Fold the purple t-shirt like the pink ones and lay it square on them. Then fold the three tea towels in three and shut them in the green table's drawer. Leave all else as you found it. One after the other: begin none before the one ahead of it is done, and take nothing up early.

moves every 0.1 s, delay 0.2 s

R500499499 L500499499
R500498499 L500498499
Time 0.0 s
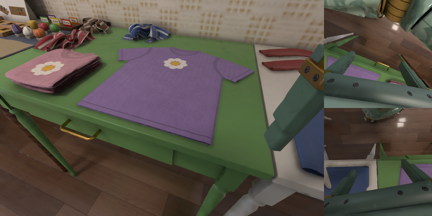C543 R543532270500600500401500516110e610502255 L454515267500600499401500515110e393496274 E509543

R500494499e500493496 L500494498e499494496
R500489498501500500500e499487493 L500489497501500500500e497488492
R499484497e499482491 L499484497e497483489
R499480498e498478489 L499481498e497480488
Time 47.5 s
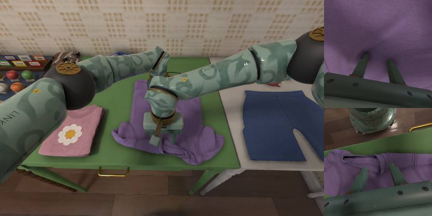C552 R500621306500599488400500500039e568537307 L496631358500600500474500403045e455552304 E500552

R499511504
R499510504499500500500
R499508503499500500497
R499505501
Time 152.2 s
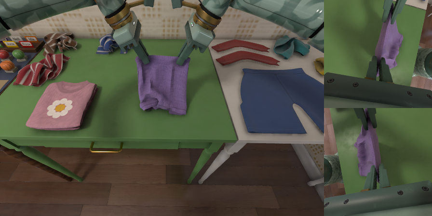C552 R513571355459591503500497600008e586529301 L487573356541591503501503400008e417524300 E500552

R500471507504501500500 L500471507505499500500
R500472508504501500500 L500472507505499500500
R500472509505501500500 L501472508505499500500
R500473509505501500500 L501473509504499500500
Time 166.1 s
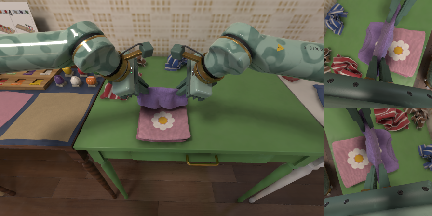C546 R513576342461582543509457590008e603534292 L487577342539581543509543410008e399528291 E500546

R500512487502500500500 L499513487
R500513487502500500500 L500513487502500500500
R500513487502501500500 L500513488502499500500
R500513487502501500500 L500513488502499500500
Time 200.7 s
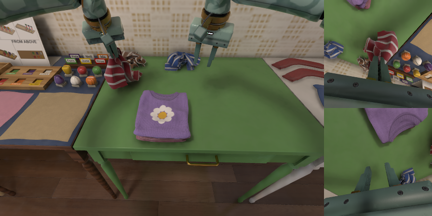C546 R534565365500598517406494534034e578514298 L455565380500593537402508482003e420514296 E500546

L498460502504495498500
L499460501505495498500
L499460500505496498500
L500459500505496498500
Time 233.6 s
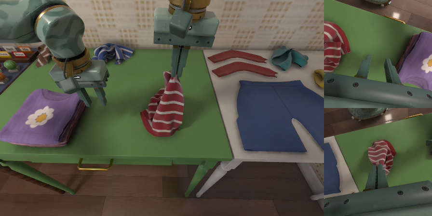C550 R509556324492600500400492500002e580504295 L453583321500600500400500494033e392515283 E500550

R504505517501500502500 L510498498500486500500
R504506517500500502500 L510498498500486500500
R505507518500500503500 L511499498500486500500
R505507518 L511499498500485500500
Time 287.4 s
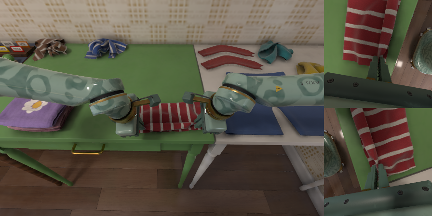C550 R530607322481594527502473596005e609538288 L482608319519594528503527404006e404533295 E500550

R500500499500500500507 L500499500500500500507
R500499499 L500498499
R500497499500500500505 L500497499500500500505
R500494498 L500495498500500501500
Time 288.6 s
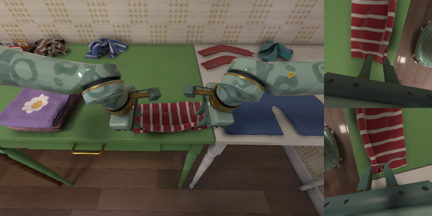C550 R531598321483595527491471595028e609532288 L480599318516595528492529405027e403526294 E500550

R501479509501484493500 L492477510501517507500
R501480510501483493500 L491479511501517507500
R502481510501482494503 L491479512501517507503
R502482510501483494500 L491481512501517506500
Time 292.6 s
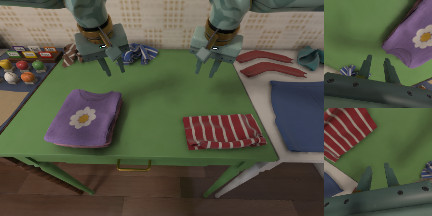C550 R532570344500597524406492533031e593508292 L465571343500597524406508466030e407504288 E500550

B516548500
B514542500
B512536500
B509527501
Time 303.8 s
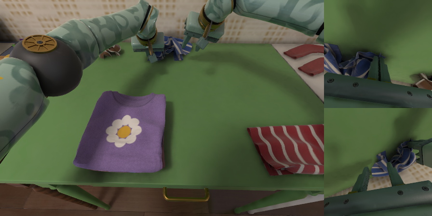C550 R525571383479584550403476499043e582523298 L487588392502587550400503499002e455535300 E500550

R495507504501500495500 L489486494500499493500
R495506504501500496500 L488489494500500493500
R495506504500499496500 L484489493500499493500
R496506504500499496500 L481489493499499493500
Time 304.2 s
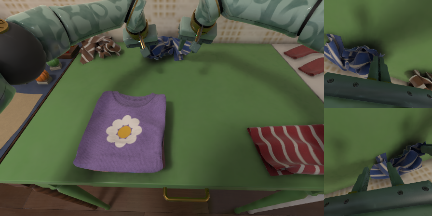C550 R523574385485585550401484498043e576524299 L483582390510586550401513498002e442529301 E500550

R496505504500500496500 L478491492499499493500
R497505503500500497500 L478493492499499494500
R498503501 L486495495500499496500
R499500500
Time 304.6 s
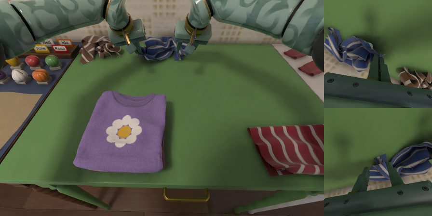C550 R521577387490586549401489498043e570525300 L474578387518585549403523497002e427527300 E500550

R500499500
hold
hold
L500499499
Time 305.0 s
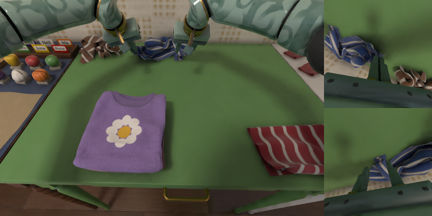C550 R521577387490586549401490497043e568526301 L472578387520585550403525496002e422527299 E500550

R499502501501500498496
R498508505501501495500
R497512508500502494497
R497512507500501495500
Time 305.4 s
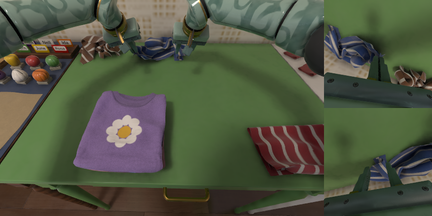C550 R520578388492586550400492497039e567526301 L472578387520585550403525496002e422527299 E500550

R499511505500501497500
R500510504500501498500
R500508503
R500508503500500499500
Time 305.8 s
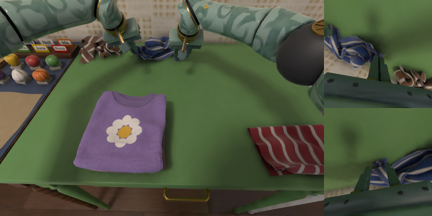C550 R520584391498587550400498500036e558530301 L472578387520585550403525496002e422527299 E500550

R500507502
R500506501
R500504500
R500503500500500499500
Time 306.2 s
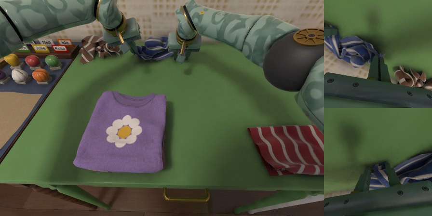C550 R520587392499587550400500500036e554533301 L472578387520585550403525496002e422527299 E500550

hold
hold
hold
R500504499500500500494
hold
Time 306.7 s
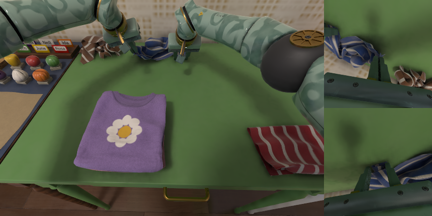C550 R519587393500587550400500500036e554533302 L472578387520585550403525496002e422527299 E500550

hold
hold
R501504500499500499494
hold
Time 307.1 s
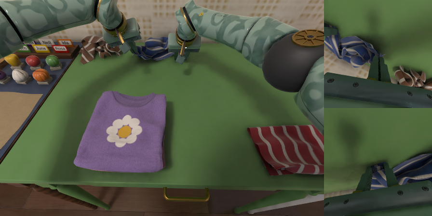C550 R519587393499586550400499499030e554533302 L472578387520585550403525496002e422527299 E500550

hold
R501504499
R501504499500501500494
hold
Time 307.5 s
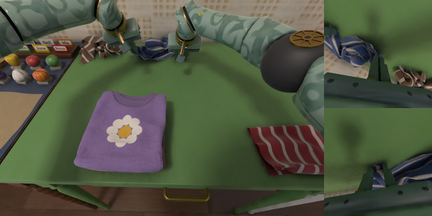C550 R519587393500587550400500499024e554534302 L472578387520585550403525496002e422527299 E500550

hold
R501504499499500499500
R501504499499500499493
hold
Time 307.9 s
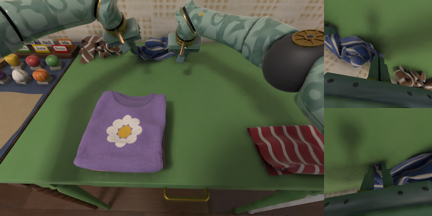C550 R519587393499586551400499500018e554533302 L472578387520585550403525496002e422527299 E500550

hold
hold
R501504499499500500497
R501504499499500500497
R501504499500500499497
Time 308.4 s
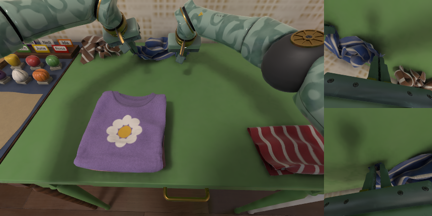C550 R519587393500586550400500500011e554533302 L472578387520585550403525496002e422527299 E500550

hold
R501504499499500500500
hold
hold
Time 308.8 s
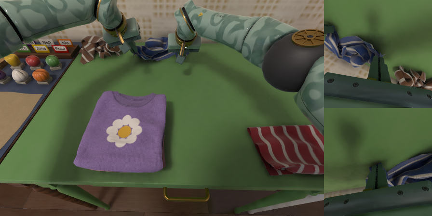C550 R519587393500586551400500500002e554533302 L472578387520585550403525496002e422527299 E500550

hold
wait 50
R502493496499501502500 L499494498
R503482493499502504500 L497488496500500501500
R504474491500501505500 L497483494
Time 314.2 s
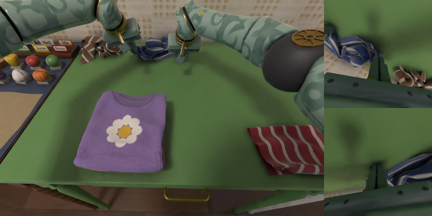C550 R519587392499586550400500500002e554533301 L472577386520585550403525496002e422527299 E500550

R504471490500501504500 L498482493500499502500
R505471490500501504500 L499481493
R506470489499501504500 L500480492499500501500
R507469487499501503500 L500478491499500501500
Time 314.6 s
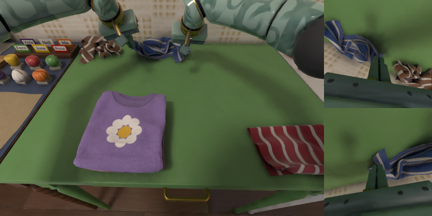C550 R521576389495586550400493502002e563526301 L471570384517585550403523495002e421522298 E500550

R508469486500501502500 L501476490500500502500
R510468486500501502500 L501474489500499502500
R513467485499502502500 L501471487500499502500
R514466483499502502500 L502469486500500502500
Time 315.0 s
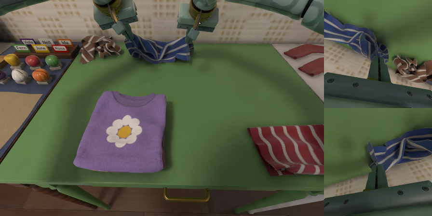C550 R524563384492586550401489503002e572517299 L471560381515585550402520495002e420516296 E500550

R514466482500501502500 L502469486500500502500
R514466483 L503469486500499502500
R514467483499501501500 L503468485
R513467483 L503468484500500501500
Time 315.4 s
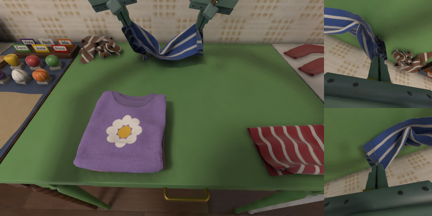C550 R531548377491586550401486505002e581509294 L472547375512586550402517494002e419508293 E500550

R512467483500500501500 L503469485500500502500
R510468484 L503470486
R510468485 L504470486499499501500
R509468484499500499500 L504470485499500501500
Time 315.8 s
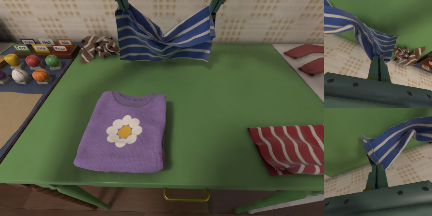C550 R536534370490586550401485506002e588501288 L473533369510586550401515494002e420499289 E500550

R509469484498501499500 L504470484499500502500
R508470485498501499500 L504470485
R508470485499500498500 L505471485498500501500
R508469485499500498500 L505471484498500501500
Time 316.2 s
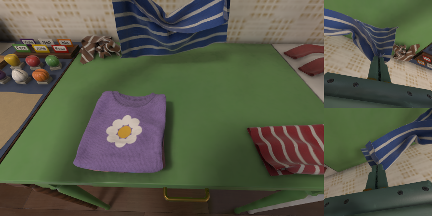C550 R540520363491587549401486507002e590494283 L475520363508587549401513493002e423492285 E500550

R507471485498500499500 L505472485498500501500
R504482491 L502482491
L501494497
hold
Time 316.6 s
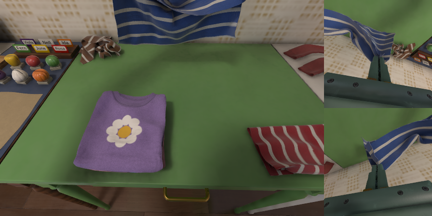C550 R543507357492588547401488507002e589487278 L477508357507588546401512493002e428485281 E500550

hold
R500499498
hold
hold
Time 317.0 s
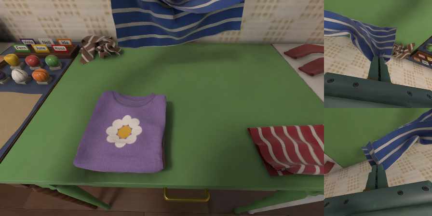C550 R544507357493588547401488507002e588487278 L477508357507588546401512493002e429484281 E500550

hold
hold
hold
hold
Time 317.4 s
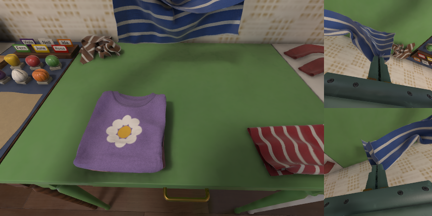C550 R544507357493588547401488507002e588487278 L477508357507588546401512493002e429484281 E500550

hold
hold
hold
hold
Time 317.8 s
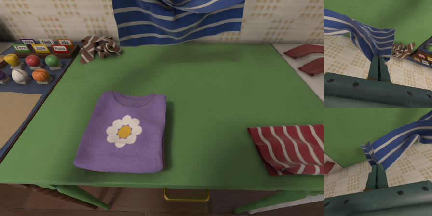C550 R544507357493588547401488507002e588487278 L477508357507588546401512493002e429484281 E500550

hold
hold
hold
hold
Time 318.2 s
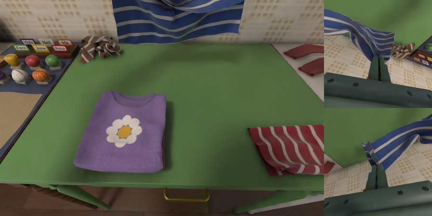C550 R544507357493588547401488507002e588487278 L477508357507588546401512493002e429484281 E500550

hold
hold
hold
hold
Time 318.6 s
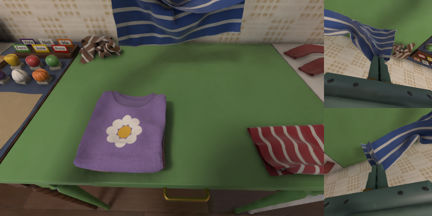C550 R544507357493588547401488507002e588487278 L477508357507588546401512493002e429484281 E500550

hold
hold
hold
hold
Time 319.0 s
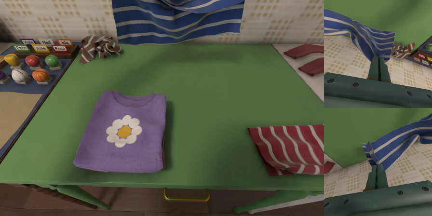C550 R544507357493588547401488507002e588487278 L477508357507588546401512493002e429484281 E500550

hold
hold
hold
hold
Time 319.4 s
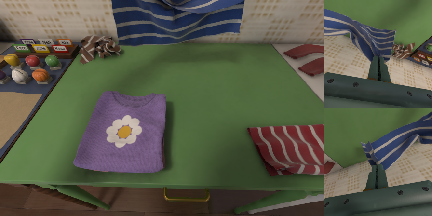C550 R544507357493588547401488507002e588487278 L477508357507588546401512493002e429484281 E500550

hold
hold
hold
hold
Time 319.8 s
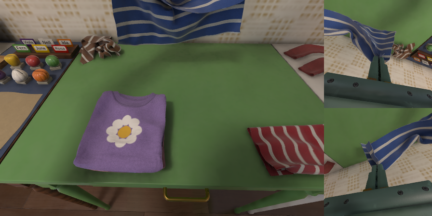C550 R544507357493588547401488507002e588487278 L477508357507588546401512493002e429484281 E500550

hold
hold
hold
hold
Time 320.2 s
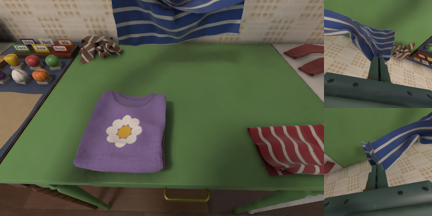C550 R544507357493588547401488507002e588487278 L477508357507588546401512493002e429484281 E500550

hold
hold
hold
B500492500
B500478500
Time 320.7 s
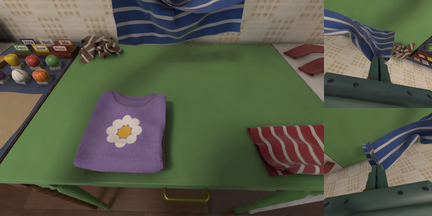C550 R544507357493588547401488507002e588487278 L477508357507588546401512493002e429484281 E500550

B500464501
B500455501
B500452501
B500456501
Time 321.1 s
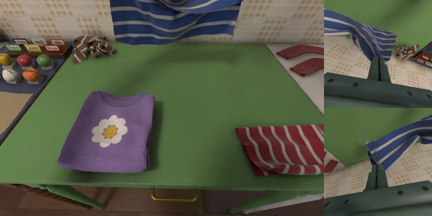C550 R544507357493588547401488507002e586487278 L477508357507588546401512493002e426484281 E500550

B500466500
B500481500
hold
R496499499500501499500
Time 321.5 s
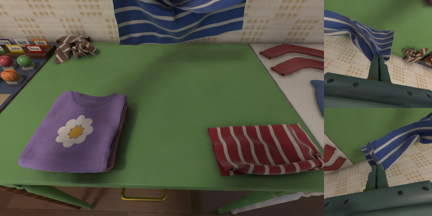C550 R544507357492588547401488507002e588487278 L477508357507588546401511493002e428484281 E500550

hold
R501499499
hold
hold
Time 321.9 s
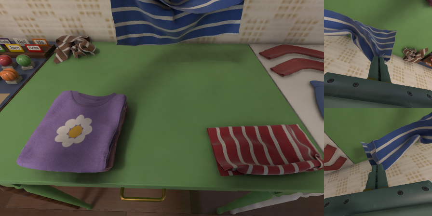C550 R544507357493588547401489508002e588486278 L477508357507588546401512493002e429484281 E500550

hold
hold
hold
R500501504 L501501491497495498500
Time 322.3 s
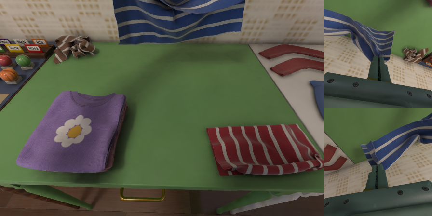C550 R543507357493588547401488508002e588486278 L477508357507588546401512493002e429484281 E500550

R498503509501499500500 L501503483494490495500
R497504511 L501504480494489495500
R496504511502499501500 L501504480494488495500
R495504512502499501500 L502504481494487495500
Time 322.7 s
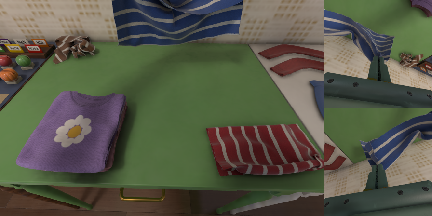C550 R543508360493588547401488507002e587487279 L478509352507590542403516483002e428484280 E500550

R494505512502498501500 L503505482494487495500
R492505513 L502506484495487495500
R492506513502499501500 L502506485496487494500
R489507514503498501500 L503507484497486494500
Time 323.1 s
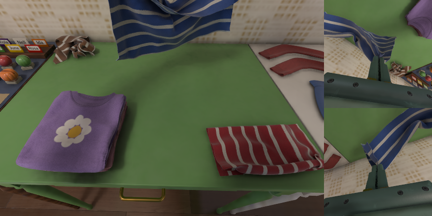C550 R541511365491587549401487504002e584489282 L479511345506593536409521463002e425483279 E500550

R487507515 L503507484497485494500
R483508516503499501500 L504508485497484494500
R480509517504498501500 L504509486497483493500
R478510518503498501500 L505510486497483493500
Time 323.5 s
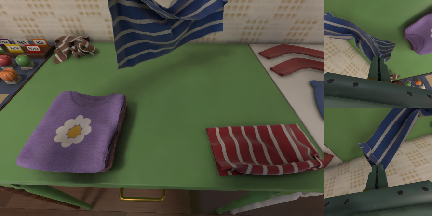C550 R535514372489585551401486502002e579492286 L480514338507594533422526443002e422483278 E500550

R475510518503498501500 L506510486497483493500
R474511516504498501500 L505511487498484493500
R475511515504498501500 L505511488498485493500
R476511513503498500500 L505511490498486494500
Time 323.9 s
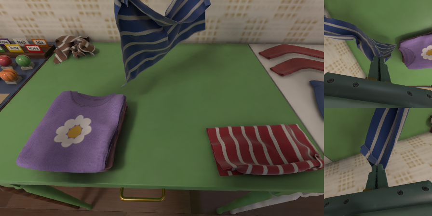C550 R525519380486583554401484498002e569497290 L483519332509594532442531424002e419485278 E500550

R478511511502498500500 L504511493498488495500
R479511509502498501500 L503512494498490496500
R480512507 L503511495498491497500
R479512506502499501500 L503511496498492497500
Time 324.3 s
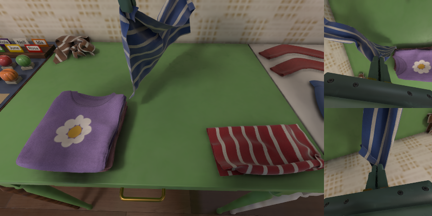C550 R516524385484581557401484495002e559502294 L485524329510594531459533415002e416487279 E500550

R479512506502498501500 L503512496498493498500
R481512505 L502513496499493498500
R483513504501499500500 L502513497499494498500
R488513503501499500500 L503512497499495498500
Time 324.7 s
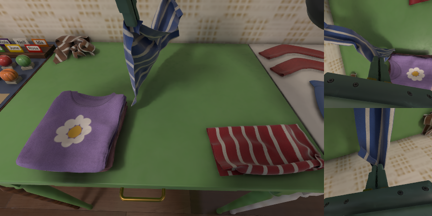C550 R506530388482579558402483492002e550506295 L486530327510595530473531409002e416490281 E500550

R493513501 L504513497499495499500
R500512500 L507513497499496499500
R505512500 L509513497499497499500
R509514500 L511514497499498499500
